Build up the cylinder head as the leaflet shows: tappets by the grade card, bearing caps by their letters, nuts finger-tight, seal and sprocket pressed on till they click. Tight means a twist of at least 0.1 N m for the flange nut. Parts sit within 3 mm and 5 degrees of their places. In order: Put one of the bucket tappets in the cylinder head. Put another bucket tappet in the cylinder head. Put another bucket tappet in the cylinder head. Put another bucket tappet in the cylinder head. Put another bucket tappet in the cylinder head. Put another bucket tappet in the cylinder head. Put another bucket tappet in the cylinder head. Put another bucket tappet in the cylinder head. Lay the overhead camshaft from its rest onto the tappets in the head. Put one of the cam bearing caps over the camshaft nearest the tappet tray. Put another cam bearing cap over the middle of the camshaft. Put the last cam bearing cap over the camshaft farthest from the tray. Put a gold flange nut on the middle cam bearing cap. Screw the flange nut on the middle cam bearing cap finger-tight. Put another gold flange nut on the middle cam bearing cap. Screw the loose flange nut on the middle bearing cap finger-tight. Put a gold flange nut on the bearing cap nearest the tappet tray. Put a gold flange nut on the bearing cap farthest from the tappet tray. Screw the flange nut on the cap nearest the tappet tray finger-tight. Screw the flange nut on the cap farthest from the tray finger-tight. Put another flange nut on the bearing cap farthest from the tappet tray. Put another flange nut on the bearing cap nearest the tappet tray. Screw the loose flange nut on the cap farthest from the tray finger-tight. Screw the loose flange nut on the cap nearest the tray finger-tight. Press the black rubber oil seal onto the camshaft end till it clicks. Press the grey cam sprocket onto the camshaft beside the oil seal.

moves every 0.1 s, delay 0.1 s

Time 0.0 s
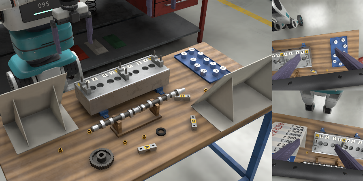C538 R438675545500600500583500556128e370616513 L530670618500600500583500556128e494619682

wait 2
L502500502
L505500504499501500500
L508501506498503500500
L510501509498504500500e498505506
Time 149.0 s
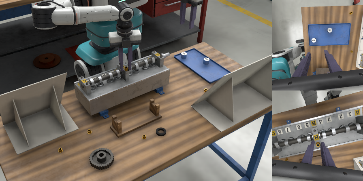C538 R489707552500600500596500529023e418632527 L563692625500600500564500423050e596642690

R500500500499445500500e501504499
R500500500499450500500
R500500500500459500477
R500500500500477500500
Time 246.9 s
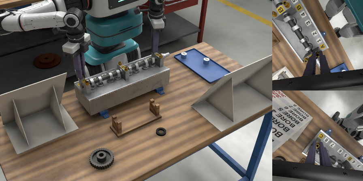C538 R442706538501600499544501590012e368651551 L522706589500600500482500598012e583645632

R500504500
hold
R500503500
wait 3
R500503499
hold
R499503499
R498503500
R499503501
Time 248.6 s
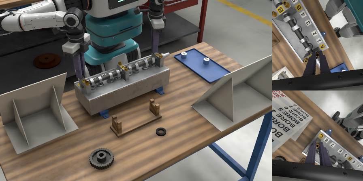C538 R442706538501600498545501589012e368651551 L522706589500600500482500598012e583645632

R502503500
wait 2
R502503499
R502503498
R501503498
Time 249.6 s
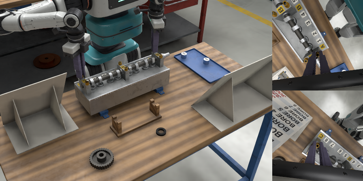C538 R442706538501600499544500590012e368651551 L522706589500600500482500598012e583645632

hold
hold
R497503498
R496503500
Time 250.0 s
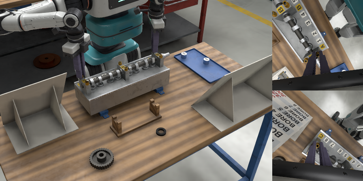C538 R442706538501600499544500590012e368651551 L522706589500600500482500598012e583645632

R497503500
R497503501
R497504502
R497504503
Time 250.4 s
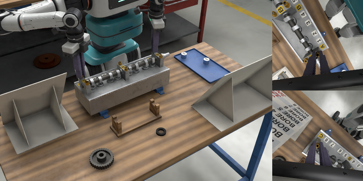C538 R442706538502600499544500590012e367651552 L522706589500600500482500598012e583645632

R498504503
R499503504
hold
R500504505
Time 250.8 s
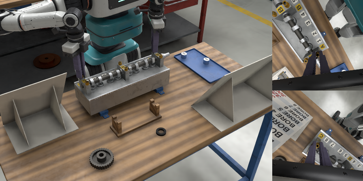C538 R442706538502600498545501589012e367651552 L522706589500600500482500598012e583645632

R501504505
R502504504
R500500500500500500500 L500500500500500500500
hold
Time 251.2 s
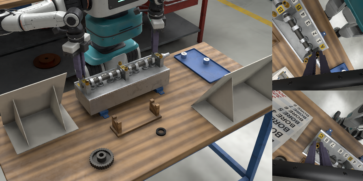C538 R442706538501600497545502589012e368651551 L522706589500600500482500598012e583645632

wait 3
L500501500
R500501500500500500511
hold
hold
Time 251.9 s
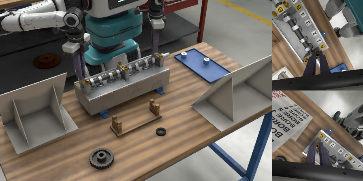C538 R442706538501600497545502589012e368651551 L522706589500600500482500598012e583645632

hold
hold
R501500500501500500500
R501501499
R501501499502500501500
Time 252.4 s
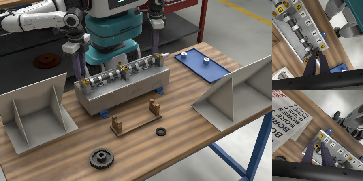C538 R442707538501600498545501589023e368651551 L522706589500600500482500598012e583645632

R501500499
R501500499
hold
R500500500500500500477
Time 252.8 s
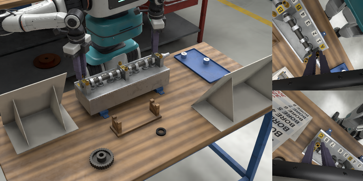C538 R442707537500600500545500589023e369650550 L522706589500600500482500598012e583645632

hold
hold
hold
hold
hold
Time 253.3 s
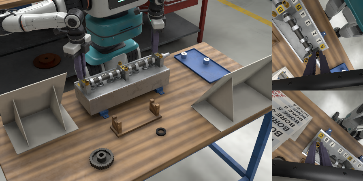C538 R442707537500600500545500589012e369650550 L522706589500600500482500598012e583645632

R500501500500517500500 L500501500500517500500
R500501500500535500500 L500501500500535500500
R500501500500546500500 L500501500500546500500
R500501500500552500500 L500501500500552500500
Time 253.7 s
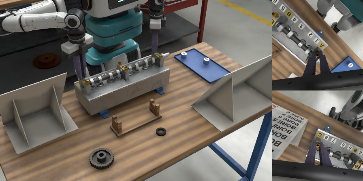C538 R442707537500600500572500569012e369650550 L522706589500600500516500599012e583646632

R500501500500555500500 L500500499500555500500
R500501500500556500500 L500500499500556500500
R500501500500556499500 L500500499500556500500e499502499
R500501500500556499500 L500500499500556500500
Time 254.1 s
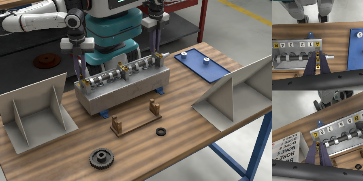C538 R442707537500600500600500494012e369650550 L522706589500600500583500555012e583648632

R501501500500556499500 L500500499500556500500
R501501500500556500500 L500500499500556500500
R501501500500556499500 L500500499500556500500e499501499
R501501500500556499500 L500500499500556500500
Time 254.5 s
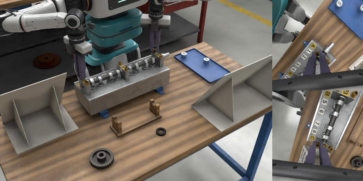C538 R442707537499600500561500421012e369651550 L522706589500600500597500475012e583650632

R501501500500556499500 L500500499500556500500
R501501500500555499500 L500500499500556500500
R501500500500555499500 L500500499500556500500
R502500499500556499500 L500500500500556500500e500501500
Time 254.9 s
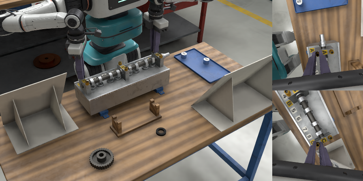C538 R442707537500600500483500402012e369651550 L522707589500600500545500411012e582651632

R502500499500556499500 L500500500500556500500
R502500499500556499500 L500500500500556500500
R501500499500556499500 L500500500500556500500
R501500499500556499500 L500500500500556500500
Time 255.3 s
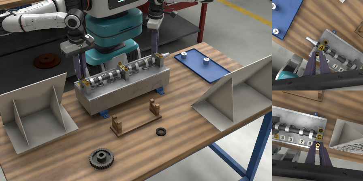C538 R442707537500600500415500447012e369650550 L522707589500600500464500407012e582652631

R501500499500556500500 L500500500500556500500
R501500499500556500500 L500500500500555500500e501498501
R501500499499556500500e501499500 L500500500500555500500e501486502
R501500499499556500500 L500500500500556500500
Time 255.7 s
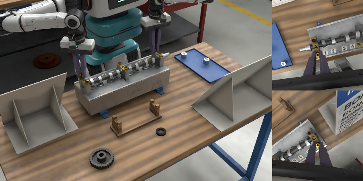C538 R442707538500600500404500528012e369650550 L522707589500600500407500465012e582653631

R501500499500556500500 L500500500500556500500e499497500
R501500499500555500500 L500500500500555500500
R501500499499550500500 L500500500500549500500
R501500499499541500511 L500500500500541500511
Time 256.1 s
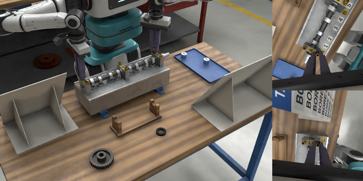C538 R442707537500600500456500590012e369650549 L522707589500600500411500545012e583650632

R500500500500524499500 L500499500500524500500
L500499500500508500500
hold
hold
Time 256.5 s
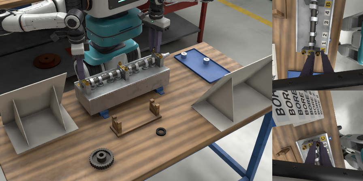C538 R442707537500600500484500599016e369650550 L522706589500600500428500569023e583651632

hold
R500500500500497500500 L500501500500497500500
R500500500500483500500 L500501500500483500500
R500500500500467500500 L500500500500467500500e500496500
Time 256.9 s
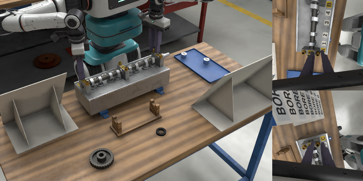C538 R442707537500600500479500598023e369650550 L522707589500600500424500565023e583651632

R500500500500455500500 L500500500500455500500
R500500500499448500500 L500500500500448500500
R500500500499445500500 L500500500500445500500
R500500500500444500500 L500500500500444500500e501494501
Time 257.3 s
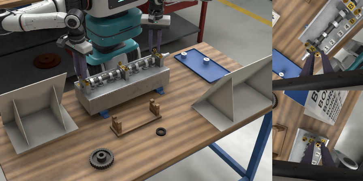C538 R442707537500600500421500562023e369650550 L522707589500600500400500501023e583650632

R500500500500444500500e501502499 L500500500500444500500
R500500500500444500500 L500500500500444500500
R500500500500444500500 L500500500500444500500
R500500499500444500500 L500499499500444500500e501494501
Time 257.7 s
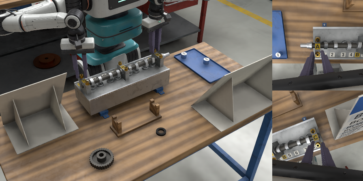C538 R442707537500600500402500482023e369650550 L522707589500600500433500426023e583649632

R500500500499444500500 L500500500500444500500
R500500500499444500500 L500500500500444500500
R500500500500445500500 L500501501500445500500e500494501
R500500500500445500500 L500500500500445500500
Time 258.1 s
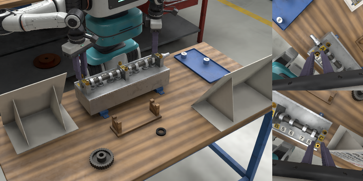C538 R442707537500600500448500415023e369650550 L522707589500600500510500401023e583647632

R500500500500444500500 L500499500500444500500
R500500500500444500500 L500500500500444500500
R500500500500444500500 L500500500500444501500
R500500500500444500500 L500500500500444501500
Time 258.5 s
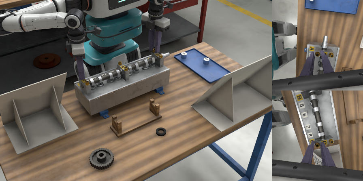C538 R442707537500600500529500404023e369650550 L522707589500600500581500441023e583645632

R500500500500444500500 L500500500500444500500e500491501
R500500500500444500500 L500500500501444500500
R500500500500444501500 L500500500501444500500
R500500500500444501500 L500500500500444500500
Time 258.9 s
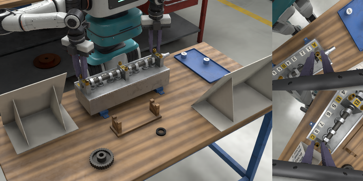C538 R442707537500600500591500458023e369650550 L522707589500600501598500522023e583642633

R500500500500444500500 L500500500499445500500
R499500500500446500500 L500500500500446500500
R500500500500451500500 L500500500500451500500e499491501
R500500500500459500477 L500500500500459500477
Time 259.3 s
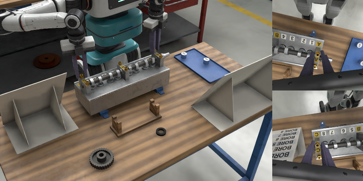C538 R442707537500600500593500537023e369650550 L522707589500600500551500586023e583640633

R500500500500476500500 L500500500500476500500
L500500500
L500500500500499500500
R501500500500500500500
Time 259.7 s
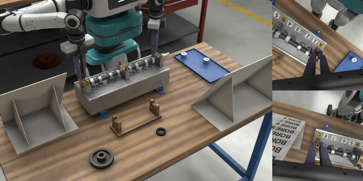C538 R442707537500600500578500563012e369650550 L522707589500600501524499597012e582638633

hold
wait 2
R501500500500517500500 L500500500500517501500
R501500500500535500500 L500500500500535501500
R501500500500547500500 L500500500500546500500
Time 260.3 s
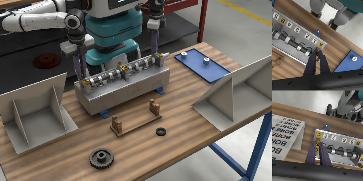C538 R442707537500600500583500556012e369650550 L522707589500600500533500594012e582639633

R501500500500553500500 L500500500500552500500
R501500500500556500500 L500500500500555500500
R501500500500557499500 L500500500500556500500e501504500
R501500500500557499500 L500500500500556500500
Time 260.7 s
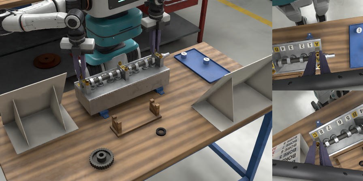C538 R442707537499600500599501484012e369650550 L522707589500600500589500546012e583642633

R501500500500557500500 L500500500500555500500
R501500500500556500500 L500500500500555500500
R502500500500556500500 L500500500500556500500e500502500
R502500500499556499500 L500500500500556500500
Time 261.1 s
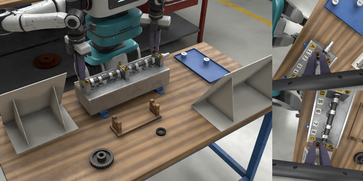C538 R442707537500600500553501415012e369650550 L522707589500600500594500465012e583644632

R502500500499556499500 L500500500500556500500
R502500500500556499500 L500500500500556500500
R502500500500556499500 L500500500500556500500
R502500500500556499500 L500500500500556500500
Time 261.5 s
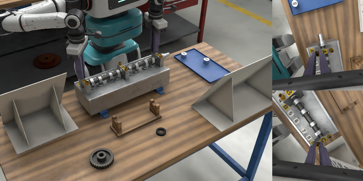C538 R442707537500600500472500404012e369650550 L522707589500600500536500407012e583646632

R502500500500556499500 L500500500500556500500e499501499
R502500499500556500500 L500500500500555500500
R502500499500556500500 L500500500500555500500
R501500499499556499500 L500500500501556500500
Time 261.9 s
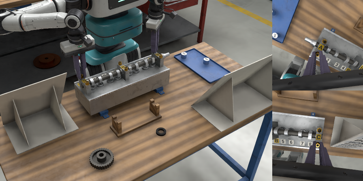C538 R442707537499600500410500457012e369650550 L522707589500600500455500411012e583648632

R501500499499556499500 L500500500500556500500
R501500499500556500500 L500500500500556500500
R501500499500556500500 L500500500500556500500e501501501
R501500499500556500500 L500500500500556500500
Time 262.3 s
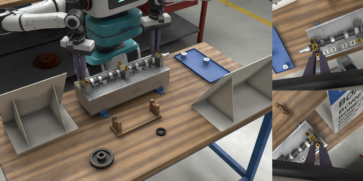C538 R442707537500600500408500539012e369650550 L522707589500600500403500474012e583650632

R501500499500555500500 L500500500500555500500
R501500499499549500500 L500500500500549500500
R501500500499541500511 L500500500500540500511
R501500500500524500500 L500500500500524500500
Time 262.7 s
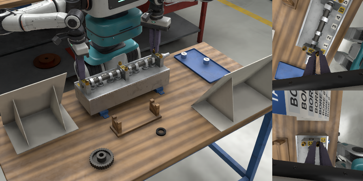C538 R442707537500600500464500593012e369650550 L522707589500600500414500551012e583651632

R501500500500508500500
hold
hold
hold
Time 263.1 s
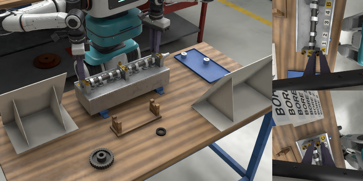C538 R442707537500600500485500599023e369650549 L522707589500600500427500568012e583651632

hold
hold
R499500500500497500500 L500500499500497500500
R499500500500483500500 L500500499500483500500
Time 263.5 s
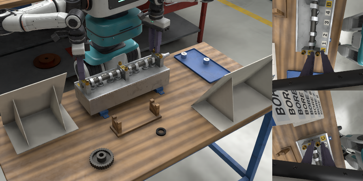C538 R442707537500600500485500599023e369650549 L522707589500600500427500568023e583651632

R500500500500467500500 L500500500500467500500e500496500
R500500500500455500500 L500500500500455500500
R500501500500448500500 L500500500500448500500
R500501500500445500500 L500500501500445500500
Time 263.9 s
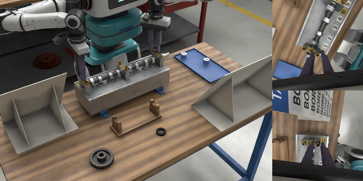C538 R442707537500600500444500583023e369649550 L522707589500600500405500530023e583650632

R500500500500444500500 L500500501500444500500e502495502
R500499500500444500500e500501500 L501500500500444500500
R500500500500444500500 L500500500500444500500
R500500500500444500500 L500500500500444500500
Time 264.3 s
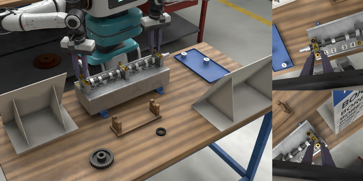C538 R442707537500600500401500514023e369649550 L522707589500600500414500450023e583649632

R500500500500444500500 L500499499500444500500e501495501
R500500500500444500500 L500500500500444500500
R500500500500444500500 L500500500500445500500
R500500500500445500500 L500500500500445500500e500493501
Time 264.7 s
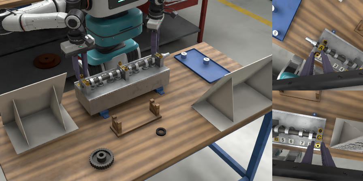C538 R442707537500600500424500435023e369649550 L522707589500600500480500402023e583648632

R500500500500445500500 L500500500500444500500
R500500500500444500500 L500500500500444500500
R500500500500444500500 L500500500500444500500
R500500500500444500500 L500500500500444500500
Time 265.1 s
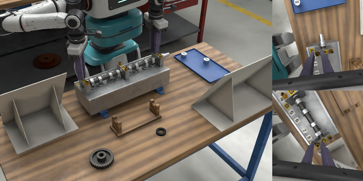C538 R442707537500600500497500400023e369650550 L522707589500600500560500420023e583645632

R500500500500444500500 L500500500500444501500
R500500500500444500500 L500500500500444501500e500494501
R500500500500444500500 L500500500500444500500
R500500500500444500500 L500500500500444500500
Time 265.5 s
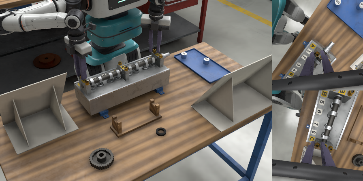C538 R442707537500600500573500431023e369649550 L522707589500600500600500491023e583644633

R500500500500444500500 L499501500500445500500
R500500500500444500500 L500500500500445500500e499491501
R500500500500446501500 L500499500500445500500
R500500499500451500500 L500499500500450501500
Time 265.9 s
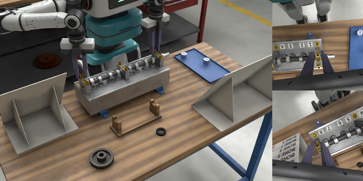C538 R442707537500600500600500509023e369649550 L522707589500600500573500568023e582641633

R500500500500459500477 L500500500500459501477
R500500500500476500500 L500500501500476500500
R500500500
hold
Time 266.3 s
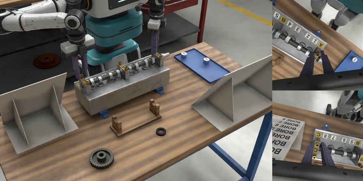C538 R442707537500600500578500562017e369650550 L522707589500600500523500597023e583639633

hold
R500500501500500500500
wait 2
R501500501500517500500 L500500500500517500500
R501500501500535500500 L500501500500535500500
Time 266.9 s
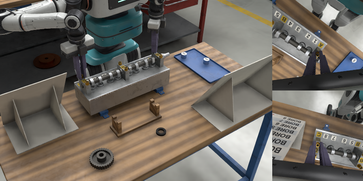C538 R442707537500600500578500563012e369649550 L522707589500600500522500597012e582639633

R501500501500546500500 L500501500500546500500
R501500501500553500500 L500501499500552500500
R501500501500556500500 L500501499500555500500
R501500501500556499500 L500501499500556500500e500504499
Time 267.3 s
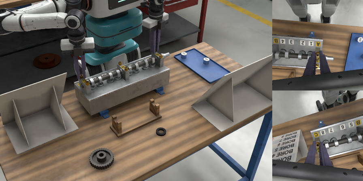C538 R442707537500600500600500504012e369650550 L522707589500600500576500565012e583642633

R501500501500557499500 L500501499500556500500
R502500501500557499500 L500501499500556500500
R502500501500556499500 L500501499500556500500
R502500501500556499500 L500501499500556500500
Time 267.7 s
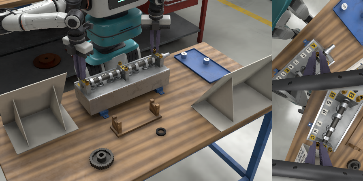C538 R442707537499600500569500428012e369649550 L522707589500600500599500486012e583644633

R502500500500557499500 L500501499500556500500e501503500
R502500500500557499500 L500501499500556500500
R502500500500557499500 L500501499500556500500
R502500500500557499500 L500501499500556500500
